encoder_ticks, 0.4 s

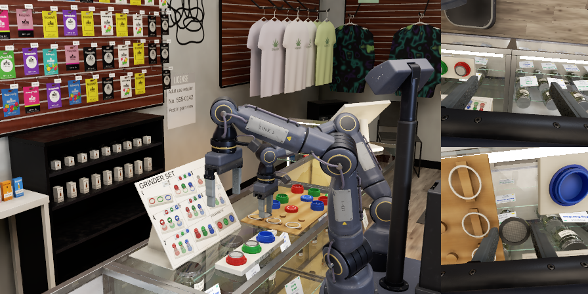R joints -11 35 24 88 -32 74 45, 463 -48 80, 0 -1 -100, 0 100 -1, 49. L joints -23 0 -46 59 -20 111 -32, 309 472 323, 0 0 -100, 0 100 0, 110. Torso joints 536. Base. Camera -368 1510 748, 54 -81 -23, -83 -55 0
1923,2447,2326,3046,1683,2894,2565,49,1785,2048,1522,2723,1822,3314,1685,110,536,0,0,2048

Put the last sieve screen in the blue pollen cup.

1792,2499,2339,3061,1688,2875,2720,47,1785,2048,1522,2723,1822,3314,1685,110,535,0,0,2048
